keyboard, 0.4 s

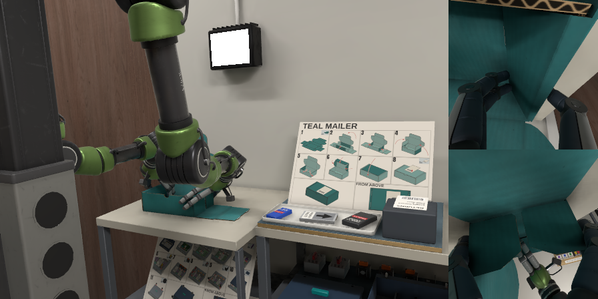R -116 387 1279, -70 67 26, -47 -16 -87, 126, tips 0 -90 136, 12 89 137, -12 90 136. L -253 387 1380, 18 93 32, -89 2 46, 39, tips 0 28 145, 12 -30 147, -12 -26 147. Base. Camera 418, -1 16 99, 100 6 0

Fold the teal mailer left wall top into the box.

L> f1 x3 index 0 2 0
